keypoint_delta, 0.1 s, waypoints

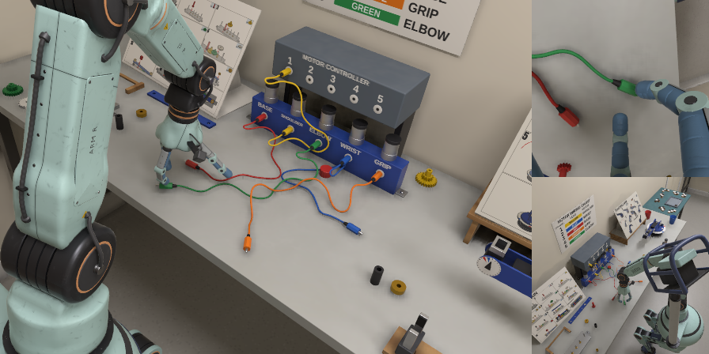R -145 687 825, -16 99 -1, -99 -16 -5, 98, tips 0 -118 122, 23 13 147, -23 13 147. Base. Camera 729, 5 64 77, 100 -8 0

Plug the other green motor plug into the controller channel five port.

R500521498497499501505502502t500501500i500500500m500500500 B500501500
